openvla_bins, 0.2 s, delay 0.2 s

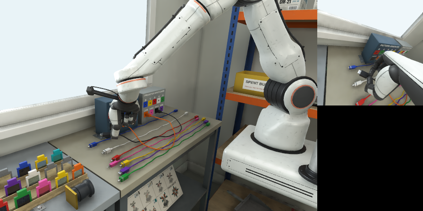R -173 120 811, -20 94 29, -15 -32 93, 0, tips 25 54 154, 27 75 156, 9 64 89, -15 60 80, -31 59 72. Base. Camera 427, 6 -95 -30

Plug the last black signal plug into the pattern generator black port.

140 127 133 126 156 138 0 128 128 128 128 128 128 128 128 128 128 128 128 128 128 128 128 128 128
